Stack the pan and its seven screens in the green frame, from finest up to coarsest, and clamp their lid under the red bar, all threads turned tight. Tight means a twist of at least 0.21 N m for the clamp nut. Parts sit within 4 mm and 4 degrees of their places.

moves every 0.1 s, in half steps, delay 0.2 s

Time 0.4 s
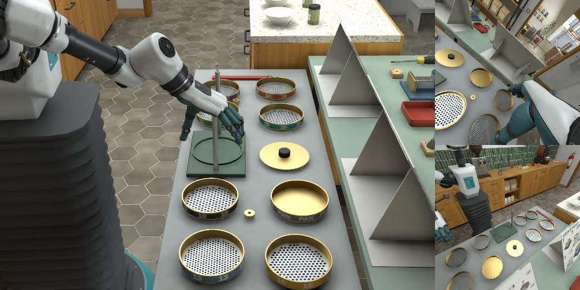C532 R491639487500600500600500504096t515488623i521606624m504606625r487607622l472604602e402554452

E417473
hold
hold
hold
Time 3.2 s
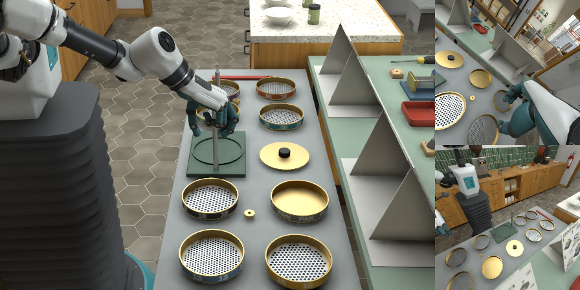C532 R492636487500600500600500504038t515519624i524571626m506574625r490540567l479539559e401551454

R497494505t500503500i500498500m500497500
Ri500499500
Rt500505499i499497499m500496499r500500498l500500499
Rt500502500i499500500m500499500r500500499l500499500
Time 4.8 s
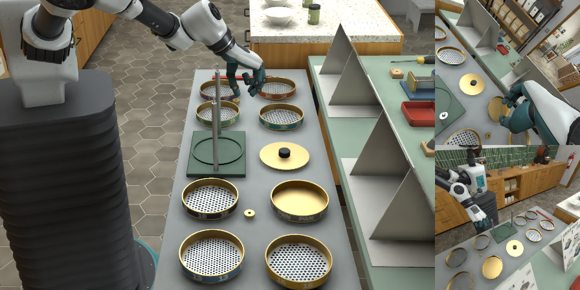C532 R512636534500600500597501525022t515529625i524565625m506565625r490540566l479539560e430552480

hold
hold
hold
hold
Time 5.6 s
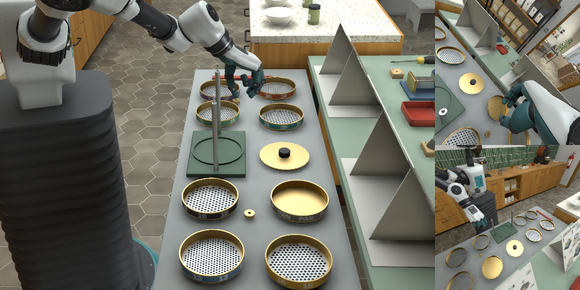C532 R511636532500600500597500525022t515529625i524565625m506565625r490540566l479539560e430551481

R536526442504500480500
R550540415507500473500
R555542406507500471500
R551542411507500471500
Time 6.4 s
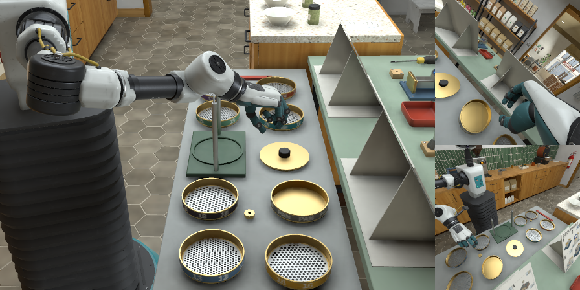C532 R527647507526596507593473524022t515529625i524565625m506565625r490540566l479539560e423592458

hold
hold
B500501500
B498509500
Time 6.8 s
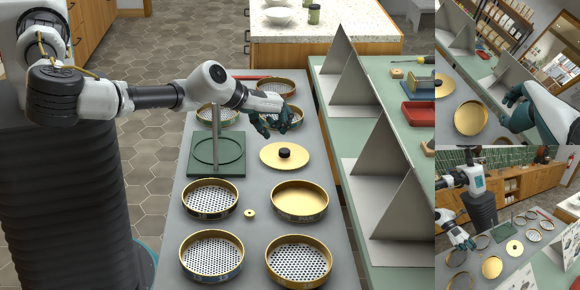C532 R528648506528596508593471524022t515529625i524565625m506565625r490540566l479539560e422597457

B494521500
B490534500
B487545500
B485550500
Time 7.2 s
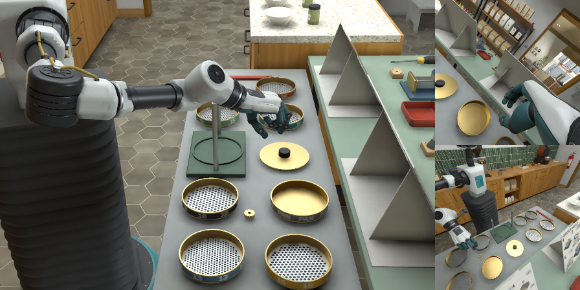C532 R526649509528596508593471524022t515529625i524565625m506565625r490540566l479539560e420597461

B485551500
B487546501
B489537501
B493525500
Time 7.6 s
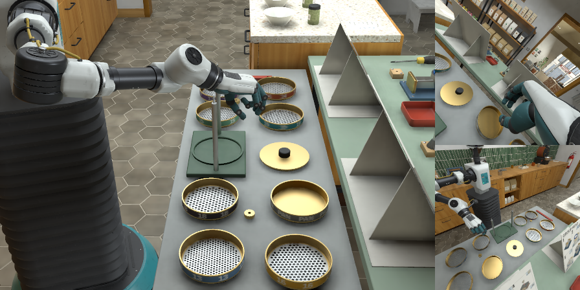C532 R514648530529596507592470524022t515529625i524565625m506565625r490540566l479539560e409597478

B497511500
hold
hold
hold
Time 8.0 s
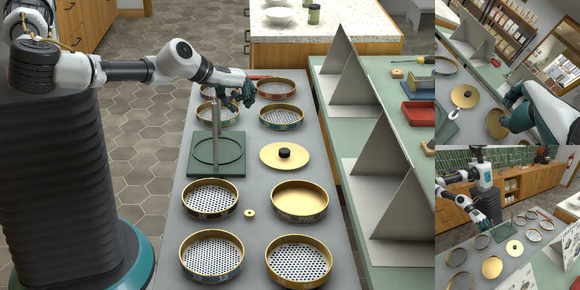C532 R509648538529596507592470524022t515529625i524565625m506565625r490540566l479539560e403597489

hold
hold
hold
hold
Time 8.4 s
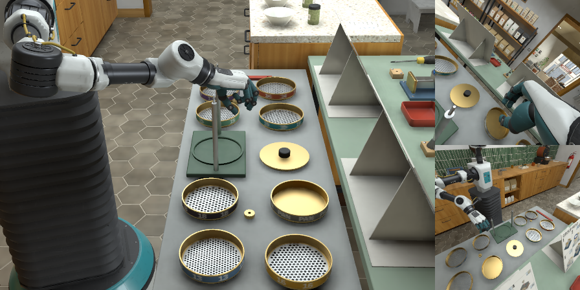C532 R510649537528596508593471524022t515529625i524565625m506565625r490540566l479539560e404597488

hold
hold
hold
R498532484501500494500
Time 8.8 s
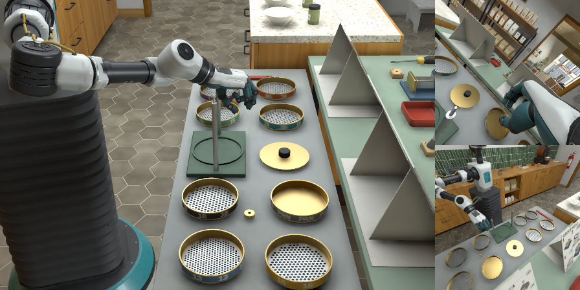C532 R510648537528596508593471524022t515529625i524565625m506565625r490540566l479539560e404597488

R499570464503500488500
R499600448504500482500e455636496
R498604442504500480500e449638511
R502608440504502480500
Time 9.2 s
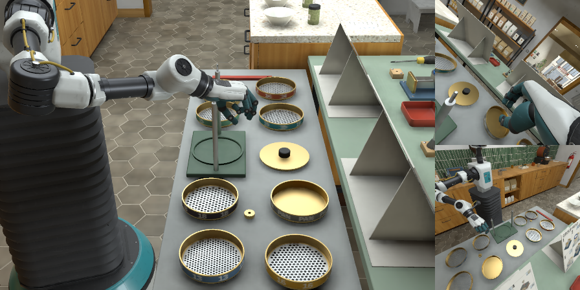C532 R510657533533594509591466523022t515529625i524565625m506565625r490540566l479539560e401607487

R511608443504502482500
R525598449504500482500
R538584456502500484500
R548574459503500486500
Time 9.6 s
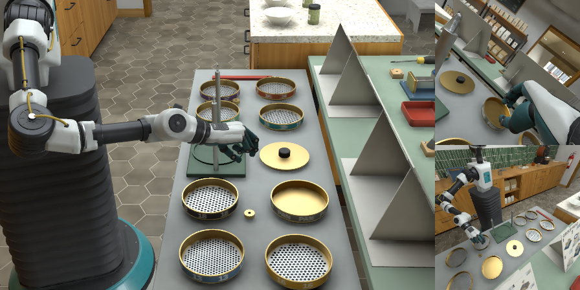C532 R512678521545589512586454522022t515529625i524565625m506565625r490540566l479539560e392636492

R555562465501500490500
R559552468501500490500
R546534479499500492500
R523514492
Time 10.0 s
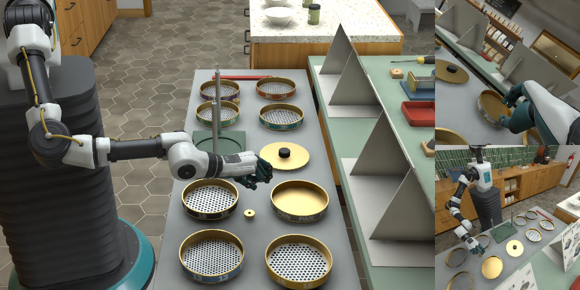C532 R522693513552584514581446521022t515529625i524565625m506565625r490540566l479539560e397653504

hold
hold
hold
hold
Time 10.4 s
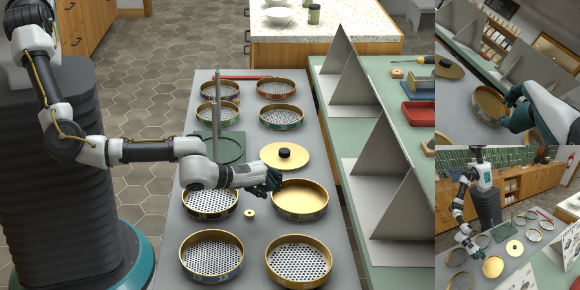C532 R527696511555583514580444521022t515529625i524565625m506565625r490540566l479539560e404655509

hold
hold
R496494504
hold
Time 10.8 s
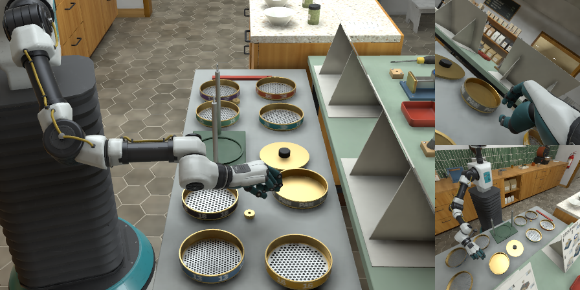C532 R527696511555583514580444521022t515529625i524565625m506565625r490540566l479539560e404655509

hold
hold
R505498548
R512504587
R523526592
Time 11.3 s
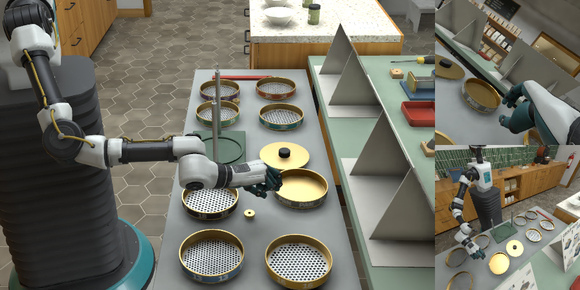C532 R527696511555583514580444521022t515529625i524565625m506565625r490540566l479539560e404655509

R528550558
R521562526
R509554511
R500532502
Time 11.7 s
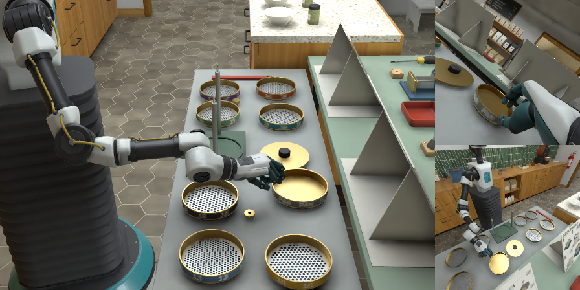C532 R531702525555583514580444521022t515529625i524565625m506565625r490540566l479539560e407663521

R498512502
R498500502
hold
hold
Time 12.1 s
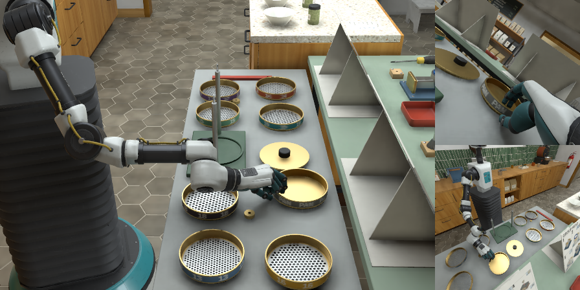C532 R533710526555583514580444521022t515529625i524565625m506565625r490540566l479539560e411664525

Rt500505500i500496500m500495500
hold
R496496502t500505500i500496500m500494500
Rt500505500i500496500m500494500
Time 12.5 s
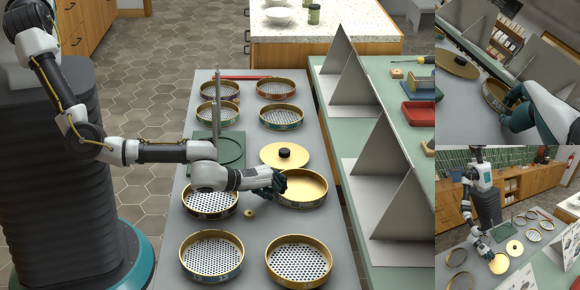C532 R533710526555583514580444521017t515531624i524563625m506563626r490540566l479539560e411664525

Rt500505500i500496500m500494500
Rt500503500i500496500m500494500
Rt500499499i500496500m500499499
Ri500496500
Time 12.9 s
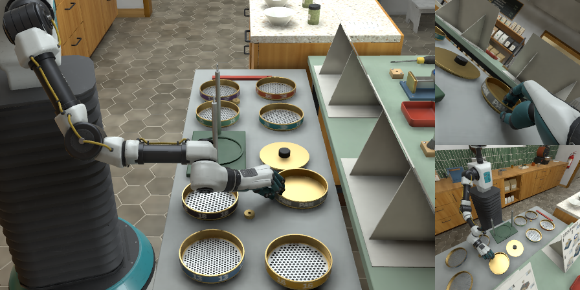C532 R533710526555583514580444521007t515535625i524558625m507556626r490540566l479539560e411664525

Ri500495500
Ri499495500
Rt501507499i499497499m499496499r500500499l500500499
Rt502515496i498495497m499493497r500500497l500500497
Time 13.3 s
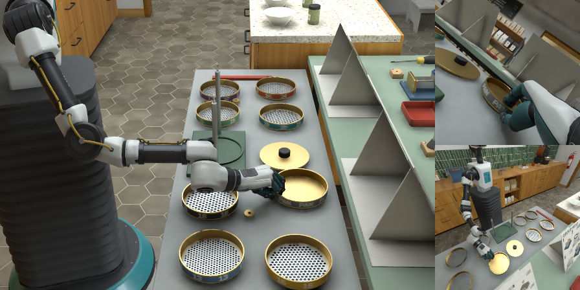C532 R533710526555583514580444521006t515534624i525554626m507556625r490540566l479539560e411664525

Rt502521493i498493496m499491496l501500497
Rr500500497
Ri498491496m499490495r500500497l501501497
Rr500500497
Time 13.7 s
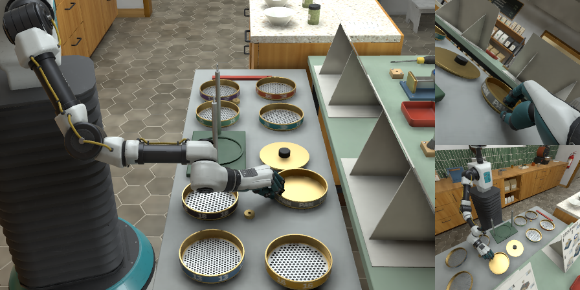C532 R533711526554583514580444521002t515537624i524553625m506555625r490540564l479539557e411664525

Ri498492497m500490495r500500497l500500498
Rr500500497l500500498
hold
Rr500501497l500501498
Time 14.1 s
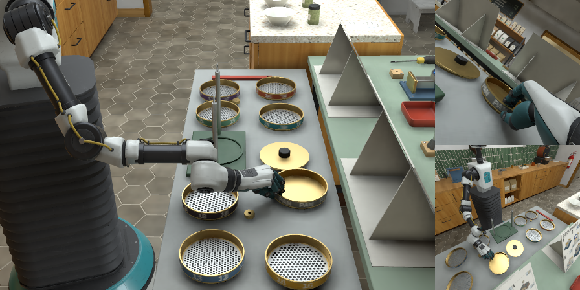C532 R533711526554583514580444521002t515537624i524553625m506554625r491540560l479540554e411664525

R496492502
hold
Rr499501499l500501499
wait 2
R496458502r500502499
R496422502
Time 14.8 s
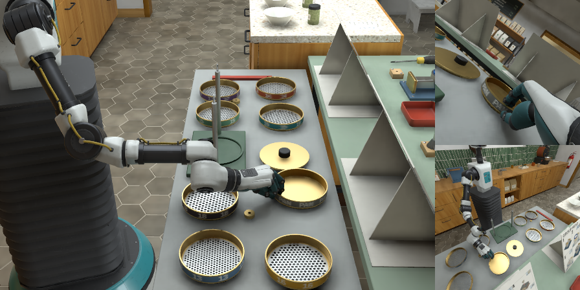C532 R533710526554583514580444521002t515537624i524553625m507554625r490542556l478542551e411664525

R496392504502502498500
R492386505
R489378507502504498500
R487372507500506498500
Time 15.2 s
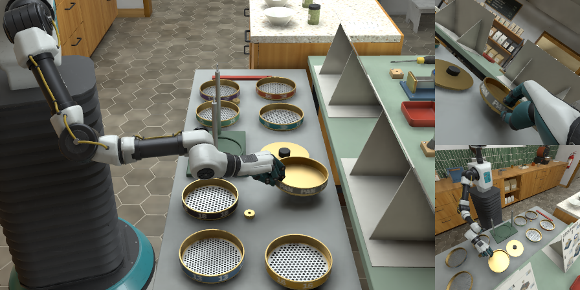C532 R533697526554583514580444520002t515537624i524553625m507555625r490543556l478542551e408664522

R485370510500508498500i498493497m498489494
R483370510500508500500
R477372512502510500500
R469374517502514498500
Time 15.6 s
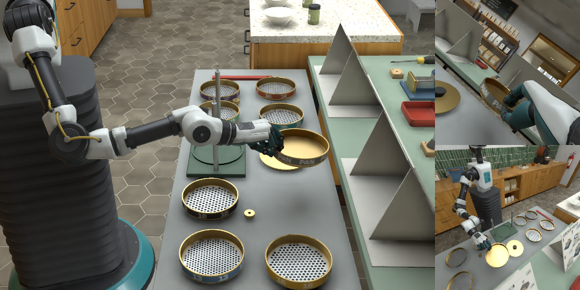C532 R530673527555583511581444517002t514537624i523553625m506555625r490543556l478542551e405659514

R458378522500522498500
R450384527500526498500
R448398527500528498500
R454418525502524498500
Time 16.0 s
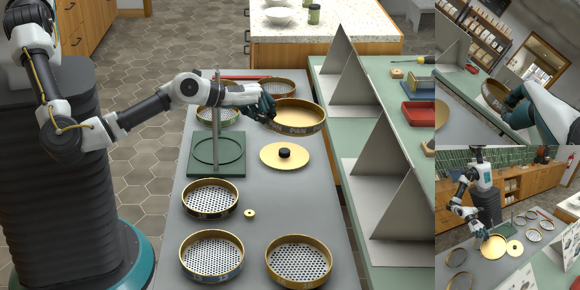C532 R525653529556583506582444509002t514537624i523554625m505555625r490543556l478542551e404651506

R471452517502516500500
R487478509
hold
hold
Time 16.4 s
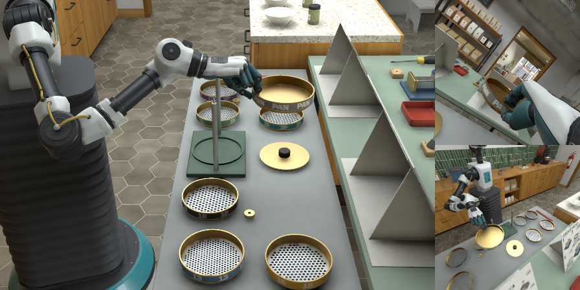C532 R517636533556583498582444495002t514537624i523554625m505554625r490543556l478542551e405647503

hold
hold
hold
R502496504
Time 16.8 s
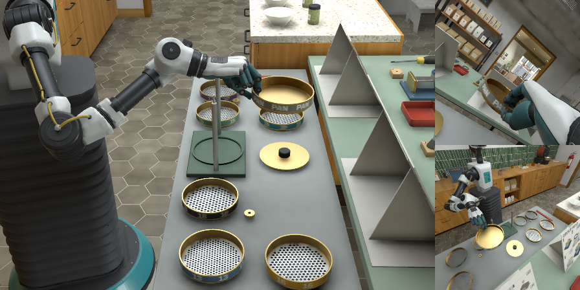C532 R517637533556583498583444495002t514537624i523554625m505554625r490543556l478542551e405647504

R502498504
Rt501517493m501489494
hold
hold
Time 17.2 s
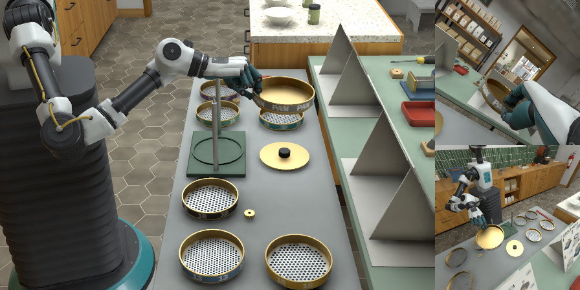C532 R517637533556583498583444495002t514537624i523554625m505554625r490543556l478542551e405648505

B501504500
B504514500
B508528500
R499490514498500496500 B513541500
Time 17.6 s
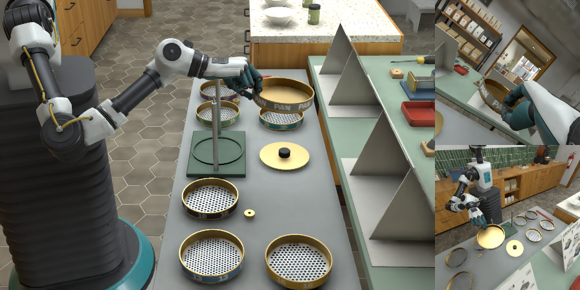C532 R517637533556583498583444495002t514538623i523553625m508554625r490543556l478542551e405649505

Rt503517494m497488493 B516552500
R503494512 B518557499
B517558499
B516554500
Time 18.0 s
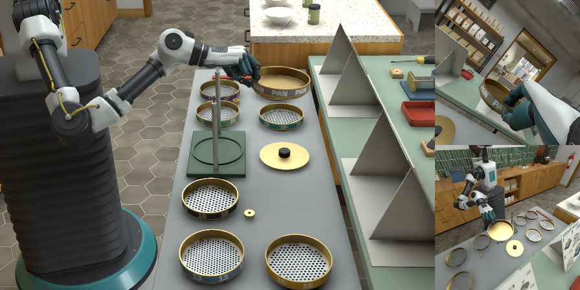C532 R517637549557582497582443496002t513538623i523553625m507554625r490543556l478542551e406649522

B514546500
B511533500
B506518500
hold
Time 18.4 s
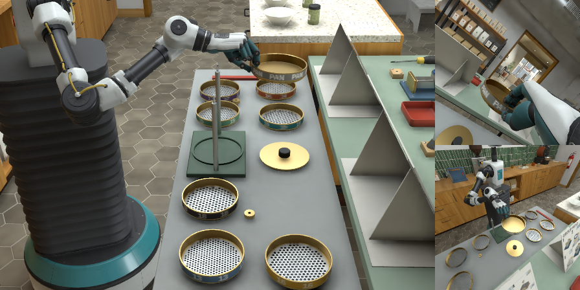C532 R519637576557582497582443496002t513537623i523553625m505554625r490543556l478542551e407648544

hold
hold
hold
hold
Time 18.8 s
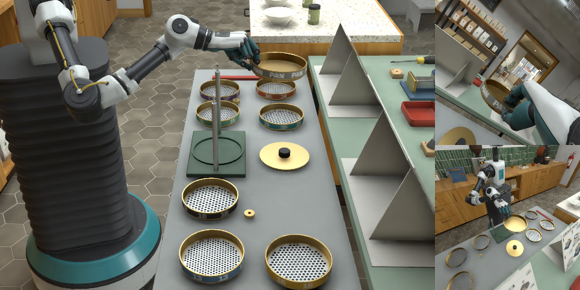C532 R519637577557582497582443495002t513537623i523553625m505554625r490543556l478542551e407648548

hold
hold
hold
hold
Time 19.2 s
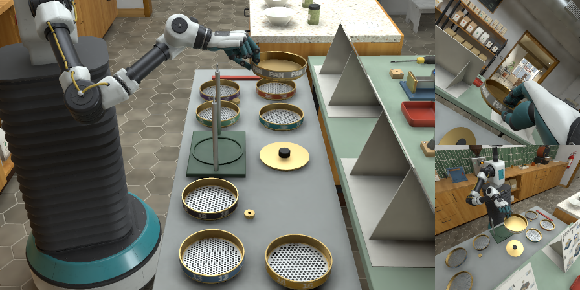C532 R519637578557582497582443496002t513537623i523553625m505554625r490543556l478542551e407649549

hold
hold
R469532511500506498500
R441570518500510498500
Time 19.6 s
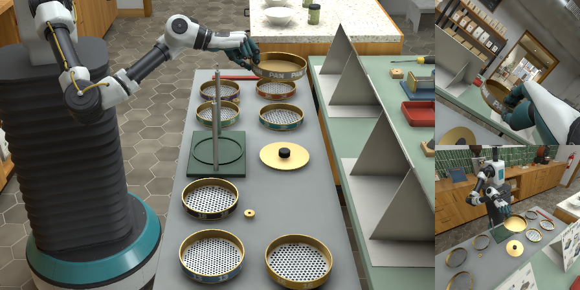C532 R519637577557582497582443496002t513537623i523553625m505554625r490543556l478542551e407649549

R422596520500514500500
R424592520500514500500
R424594522500514500500
R426596523500514498500
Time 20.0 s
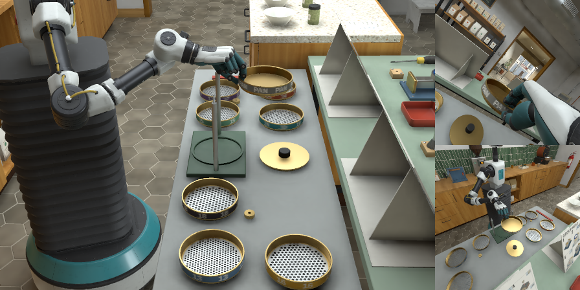C532 R508651580556582493582443490002t513537623i523553625m505554625r490543556l478542551e397651547

R426596523500514498500
R426596521500514500500
R424596520500514500500
R426594519500514500500
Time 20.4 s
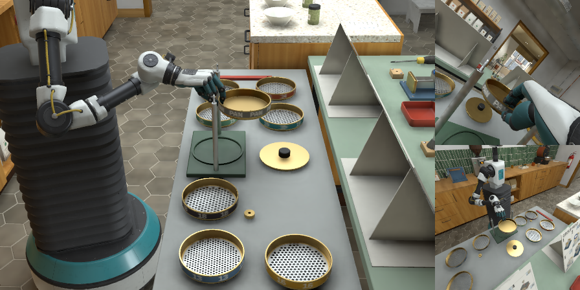C532 R494670583556582488580443482002t513537623i523554625m505554625r490543556l478542551e380666559

R426596519500514500500
R428592519500512500500
R445568515498508500500
R467540511500506500500
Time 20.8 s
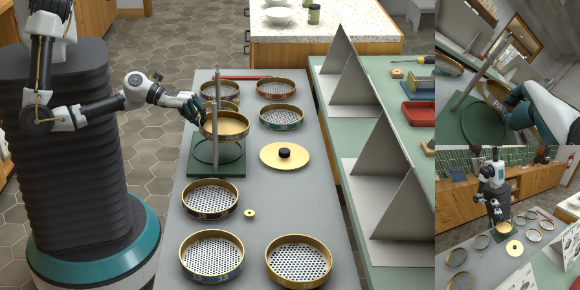C532 R479689587554583483578444474002t513537623i523553625m505554625r490543556l478542551e361675576

R488514505
hold
hold
hold
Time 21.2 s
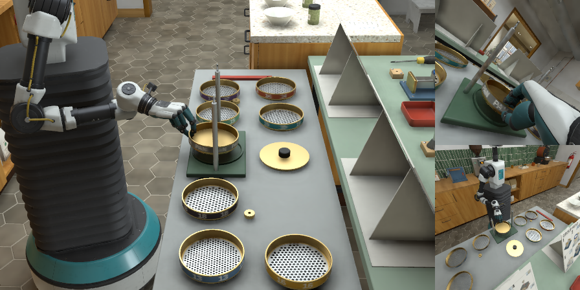C532 R473697588553583481578444471002t513537623i523554625m504554625r490543556l478542551e352676583

hold
hold
R502494502498500498500
hold
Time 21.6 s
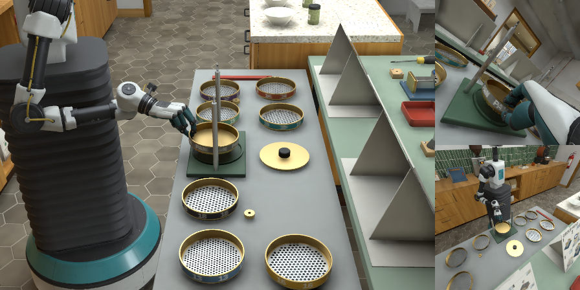C532 R473697588553583481578444471002t513537623i523554625m504554625r490543556l478542551e352676583

R502496500
Rt505517494i499493498m501488493
hold
hold
R508510501498500484500
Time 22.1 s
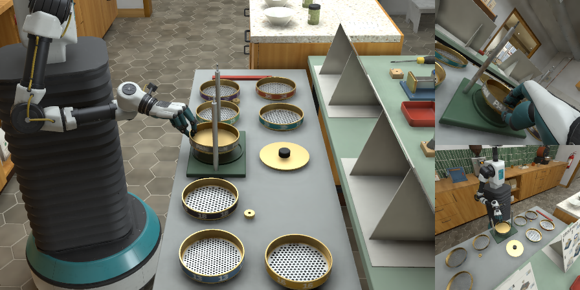C532 R474697588553583480577444472002t513537623i523554625m506554625r490543556l478542551e352676582

R518524502497500470500
R516528502499498470500
R511518505500498480500
R504514504
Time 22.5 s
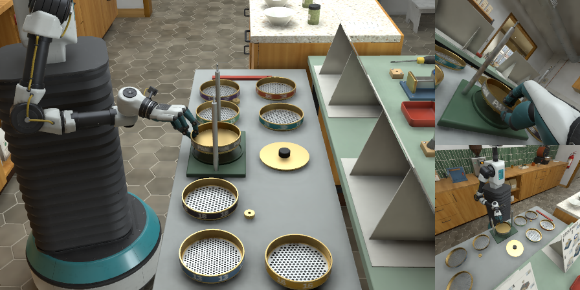C532 R475699587560577479572437472002t515537624i524554625m508553624r490543556l478542551e353675581

R500522504
R494518505
R488508505500500502500
R490498503503500506500
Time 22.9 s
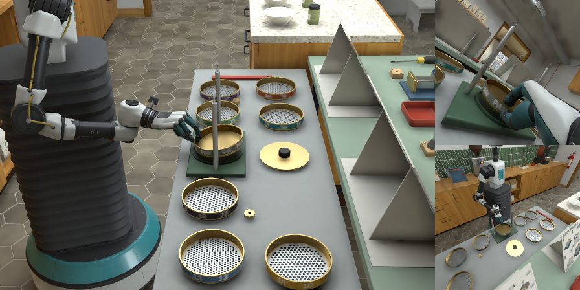C532 R477704588566572480567431472002t515537624i524554626m508553624r490543556l478542551e354675579

R496498500503500512500
R502498500504500516500
R504498502506500518500
R502498502506500516500
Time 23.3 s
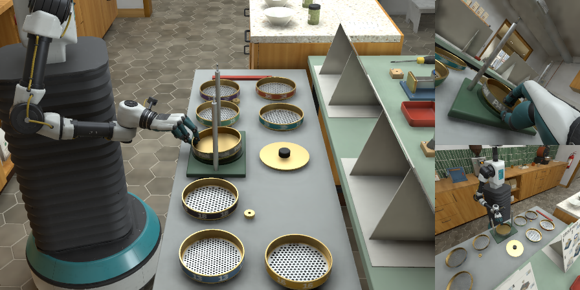C532 R475705588563575481569434471001t515537624i524554626m508553624r490543556l478542551e353675580

R502500502503500510500
R502500502i498492497m497487493
R504500502
hold
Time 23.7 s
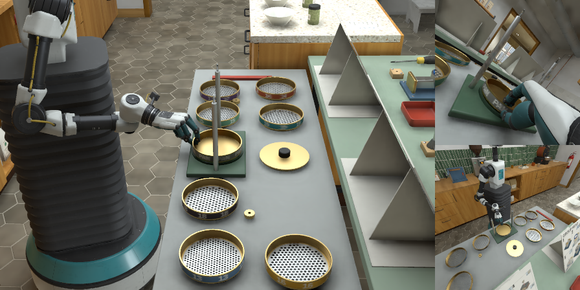C532 R476706588555582484576443469001t515538623i524554626m509554625r490543556l478542551e354676582

R504500502
hold
Rm496486492
hold
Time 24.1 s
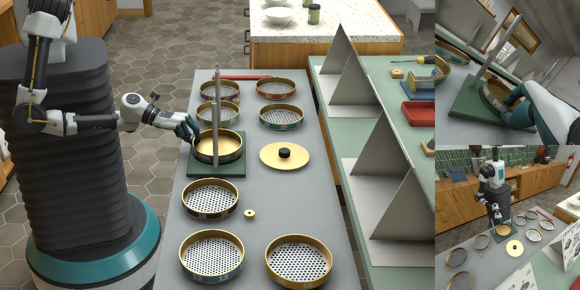C532 R476706588555582484576443469001t515538623i524554626m509553625r490543556l478542551e354676582

R504500500500500500500t502510497i499495498m498491495
Rt501502500i500499500m505498499
R502498500t501498500i500502500m506501500
Rt500496500i500503500m504503500
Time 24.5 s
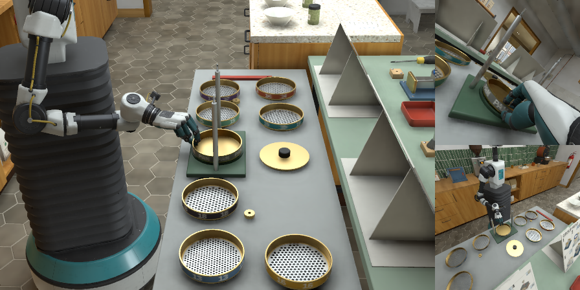C532 R476706588555582485576443469001t514538623i523554626m503554625r490543556l478542551e354677582

Rt500492500i501510500m502510499r500499501l500499501
Rt500488501i500511499m501512499r500499502l500500503
Rt500486501i500507499m498508500r500498506l500499503
Rt500486502i499502500m497502501r500499504l501498506
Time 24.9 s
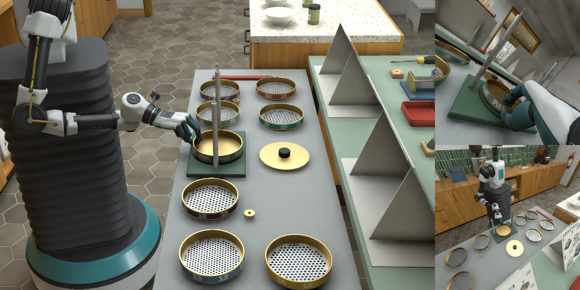C532 R476705588555582484576443469008t515536623i524559626m510558625r490543556l478541551e354676582

Rt500492502r500499507
R502496502t500499501i500499500r500499505l500500503
R502472500r500499503l500500502
R501440494498502500500r500500502
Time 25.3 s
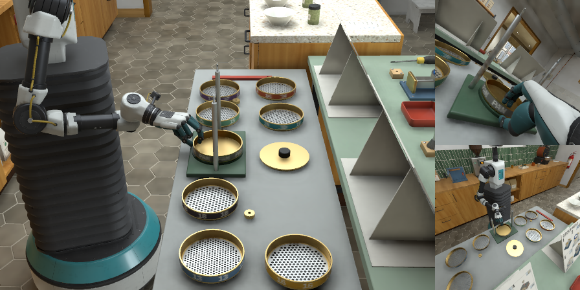C532 R476705588555582484576443469025t515526624i524566626m507566625r490541562l479539557e354677582

R502434464498508500500t500502500r500500501
R505454425498516500500
R506478395498524502500t500502500
R507492383498528502500
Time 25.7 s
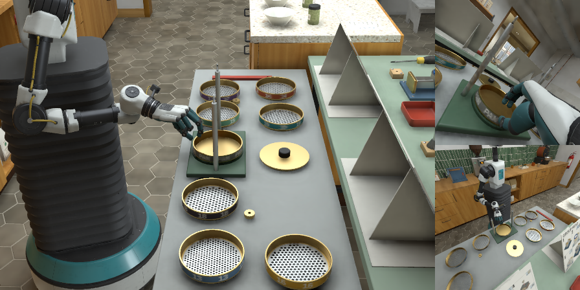C532 R476697585554582483576443468024t515526624i524565625m507565625r490540566l478539559e355675578

R504498379498528502500
R504500377496528500500
R504498379496528500500
R506500379498530500500
